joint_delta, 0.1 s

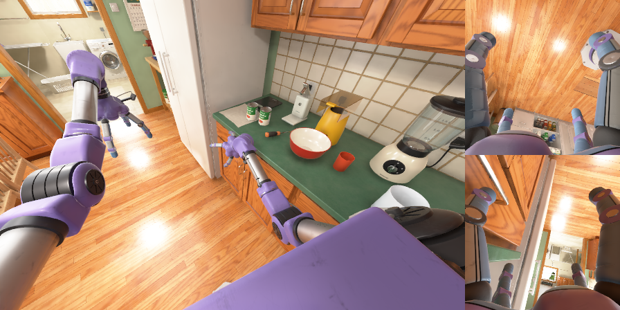R joints 23 6 79 27 -67 -49, 799 -297 110, 71 4 -71, 28 90 33, 195, tips 0 -110 179, 110 0 179, 0 109 179, -109 0 179. L joints 74 -6 40 59 -154 149, 779 202 374, -1 7 -100, -17 -98 -7, 195, tips 0 110 179, 110 0 179, 0 -110 179, -110 0 179. Camera 95 -32 791, 66 -28 -70, -39 -92 0

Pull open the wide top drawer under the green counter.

R517506449503538469500t500500500i500500500m500500500r500500500 L501500499500501500500
